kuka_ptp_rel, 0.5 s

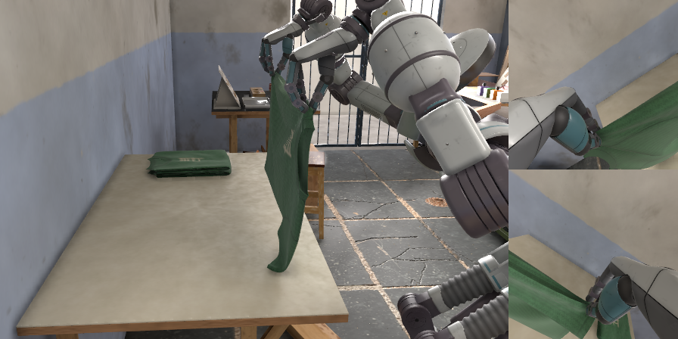R joints 141 59 -53 110 -97 102 -138, 654 -287 467, 11 1 -99, 99 11 11, 0, tips 21 44 154, 30 64 155, 6 64 154. L joints 147 65 -56 118 85 -109 54, 583 323 468, 12 1 -99, -99 -12 -12, 0, tips 21 -43 154, 30 -62 155, 6 -63 154. Torso joints 273. Base. Camera 654 1377 658, 4 -95 -31, -100 -4 1

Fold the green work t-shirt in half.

R: PTP_REL {A1 3.74, A2 0.21, A3 2.77, A4 0.52, A5 2.23, A6 3.31, A7 0.79}
L: PTP_REL {A1 4.37, A2 -1.60, A3 3.03, A4 -0.20, A5 2.61, A6 -4.96, A7 1.21}
L: GRIP(0.5)
